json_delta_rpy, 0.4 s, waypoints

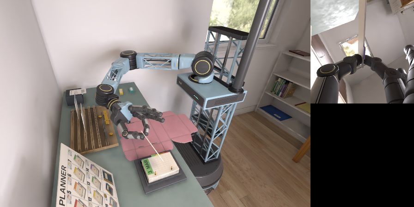R 587 390 250, -40 90 -20, -85 -28 46, 0, tips 0 -11 175, 30 98 175, 0 8 178, -30 96 176. Base. Camera 728 865 717, -31 -78 -55, -94 35 3

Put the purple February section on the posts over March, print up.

{"arm": {"position": {"x": -2.6, "y": -4.4, "z": -29.4}, "rotation": {"roll": -4.2, "pitch": 15.1, "yaw": -6.6}, "thumb": {"thumb_x": 0.0, "thumb_y": 19.0, "thumb_z": -9.4}, "index": {"index_x": 0.0, "index_y": -3.0, "index_z": 1.0}, "middle": {"middle_x": 0.0, "middle_y": -29.2, "middle_z": -16.6}, "ring": {"ring_x": 0.0, "ring_y": -0.6, "ring_z": 0.3}}}
